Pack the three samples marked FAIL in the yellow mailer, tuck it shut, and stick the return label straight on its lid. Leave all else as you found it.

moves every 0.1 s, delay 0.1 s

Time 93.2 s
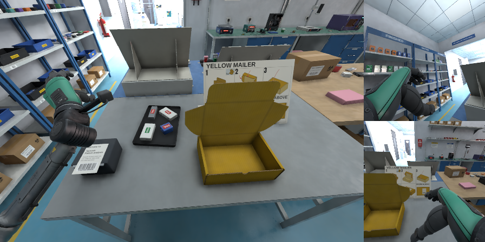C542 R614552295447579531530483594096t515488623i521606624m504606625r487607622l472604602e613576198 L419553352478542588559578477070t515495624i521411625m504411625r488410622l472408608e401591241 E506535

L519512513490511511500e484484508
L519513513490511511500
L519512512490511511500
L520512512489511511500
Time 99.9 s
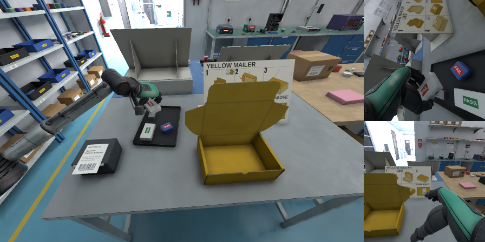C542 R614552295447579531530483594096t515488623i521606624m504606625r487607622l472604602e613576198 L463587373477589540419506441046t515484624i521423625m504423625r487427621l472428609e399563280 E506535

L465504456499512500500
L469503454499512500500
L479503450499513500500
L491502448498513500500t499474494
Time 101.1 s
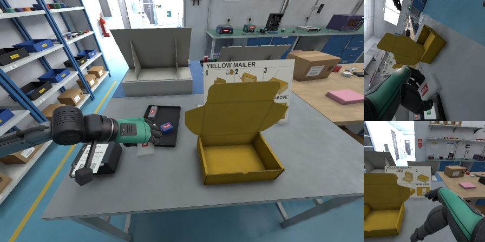C542 R614552295447579531530483594096t515488623i521606624m504606625r487607622l472604602e613576198 L472589323497589545402505483046t515484624i521423625m504423625r487427621l472428609e378548255 E506535

L554499491500503500500
L554500495500503500500
L554500498
L554501501501502499500
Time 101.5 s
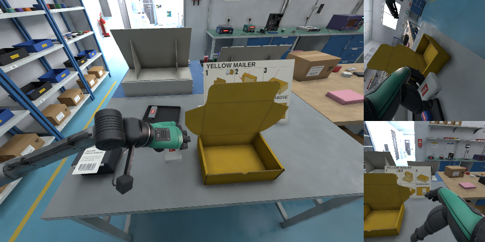C542 R614552295447579531530483594096t515488623i521606624m504606625r487607622l472604602e613576198 L495590319498589545401505487046t514484624i521423625m504423625r487427621l472428609e395568272 E506535

L555501502501502499500
L555501502500502499500
L554500503500502499500
L554500503t499474494
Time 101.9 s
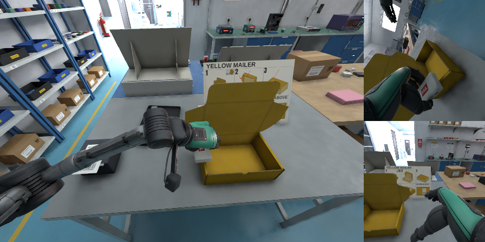C542 R614552295447579531530483594096t515488623i521606624m504606625r487607622l472604602e613576198 L519590320500589545401505490046t514484624i521423625m504423625r487427621l472428609e417577285 E506535

L554501503500502499500
L554501503
L554501504501502499500
L550501503501502499500
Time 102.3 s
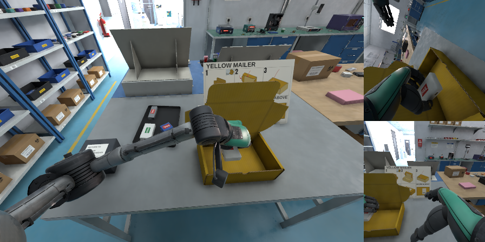C542 R614552295447579531530483594096t515488623i521606624m504606625r487607622l472604602e613576198 L542591322501589545400505492046t514484624i521423625m504422625r487427621l472428609e440578292 E506535

L531500502
L511500501500501499500
hold
hold
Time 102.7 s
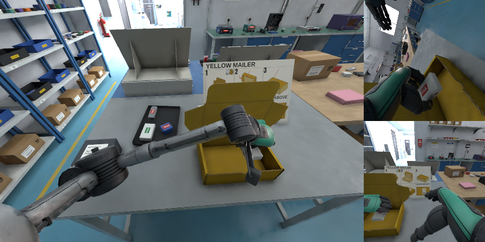C542 R614552295447579531530483594096t515488623i521606624m504606625r487607622l472604602e612576198 L556591322501589545400505494046t513484624i521423625m504422625r487427621l472428609e452576293 E506535

hold
hold
L505511503
L510523505
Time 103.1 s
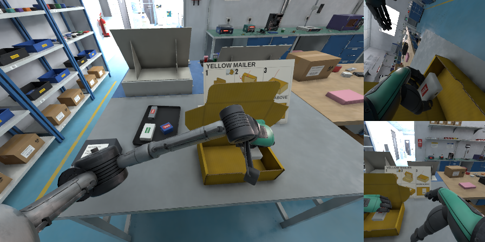C542 R614552295447579531530483594096t515488623i521606624m504606625r487607622l472604602e613576198 L556591323502589545400505494046t513484624i521423625m504422625r487427621l472428609e452576293 E506535

L508531503
L503532501
L500531500
L500528500
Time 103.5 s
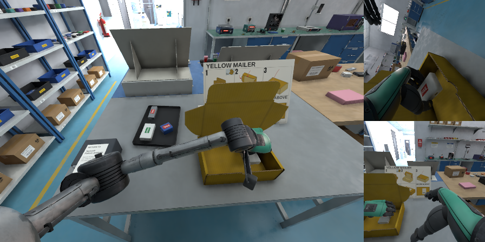C542 R614552295447579531530483594096t515488623i521606624m504606625r487607622l472604602e612576198 L559603324502589545400505494046t513484624i521423625m504422625r487427621l472428609e453580290 E506535

L500520500e497504497
L500513500
L500505500
hold
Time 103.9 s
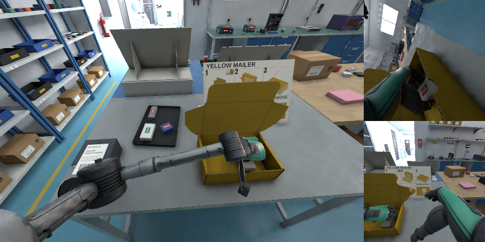C542 R614552295447579531530483594096t515488623i521606624m504606625r487607622l472604602e613576198 L559613324502589545400505494046t513484624i521423625m504422625r487427621l472428609e452582288 E506535

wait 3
L500500500t500486498i500508499m500505499r500502500
Lt500501500i500501500m500501500r500501500
Li500499500m500499500r500499500l500499500
Lt500501500i500498500m500498500r500497500l500498500
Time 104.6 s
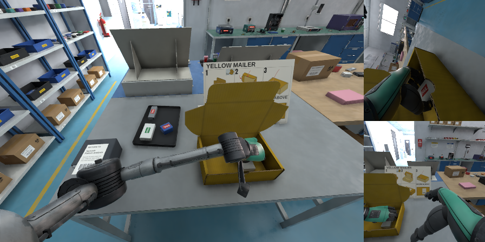C542 R614552295447579531530483594096t515488623i521606624m504606625r487607622l472604602e613576198 L559613324502589545400505494049t513487624i521423625m504422626r487427622l472428609e452582288 E506535

Lt500501500i500497500m500497500r500496500l500497500
Lt500502500i500497500m500497500r500496500l500496500
Lt501507500i500492500m500492500r500489500l500487500
Lm500494500r500489500l501488500
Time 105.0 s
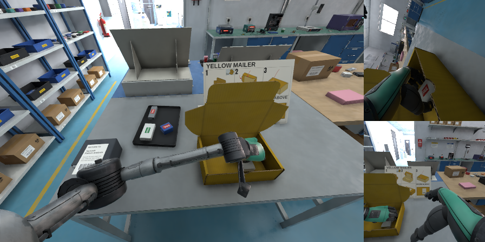C542 R614552295447579531530483594096t515488623i521606624m504606625r487607622l472604602e613576198 L559613324502589545400505494055t514488624i521419625m504419626r487422622l472423609e452582288 E506535

Lt501504500i500496500
hold
L499494500l500498500
L499482499
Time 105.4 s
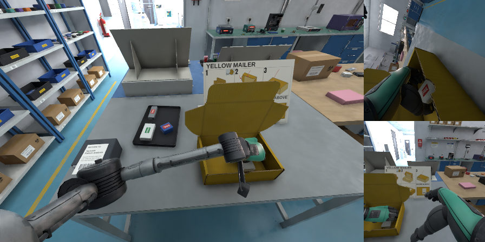C542 R614552295447579531530483594096t515488623i521606624m504606625r487607622l472604602e613576198 L559613324502589545400505494065t515494624i521413625m504413626r487413622l473412609e452582288 E506535

L497468499
L496456499
L487455498
L475461497
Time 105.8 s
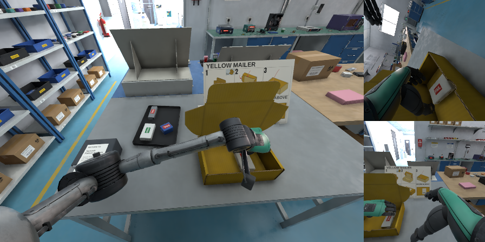C542 R614552295447579531530483594096t515488623i521606624m504606625r487607622l472604602e613576198 L558598324503589545400506494065t515494624i521414625m504413626r487412622l473411609e452579291 E506535

L462475497
L452489497
L447498498500501501500
L446501498
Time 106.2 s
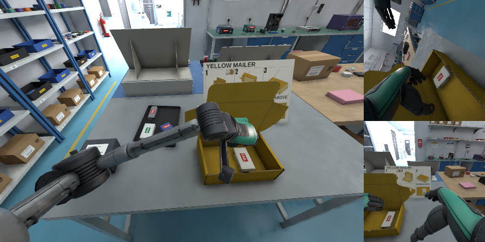C542 R614552295447579531530483594096t515488623i521606624m504606625r487607622l472604602e613576198 L541589322503589546400506494065t515494624i521414625m504413626r487412622l473411609e440577292 E506535

L446502497499501500500
L446501497499501500500
L446501497
L446501497500501501500
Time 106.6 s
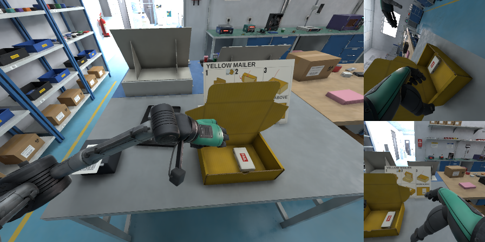C542 R614552295447579531530483594096t515488623i521606624m504606625r487607622l472604602e613576198 L518589321504589546400507496065t515494624i521414625m504413626r487412622l473411609e418577285 E506535

L446502499499502501500
L446502502
L448503509499501500500
L450504516500501500500
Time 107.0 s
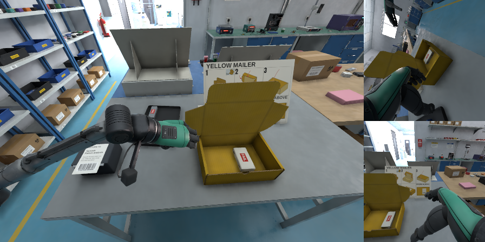C542 R614552295447579531530483594096t515488623i521606624m504606625r487607622l472604602e613576198 L495589321505589545400506498065t515494624i521414625m504413626r487412622l473411609e396569273 E506535

L454504526500501500500
L460504535
L468505542500501500500
L475506547500502500500
